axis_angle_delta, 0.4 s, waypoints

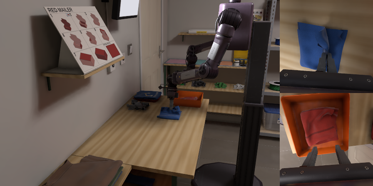R 345 -271 916, 9 0 -100, 100 0 9, 48. L 421 44 825, -1 24 -97, 3 -97 -24, 3. Base. Camera 79 1729 1512, 31 -90 -32, -95 -32 -2

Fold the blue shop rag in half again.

right position: 0.0 0.1 0.0
left position: 0.0 -1.1 -1.6; rotation: 1.00 0.10 -0.02 1.8; gripper: 0.0
base: 0.0 0.0 0.0
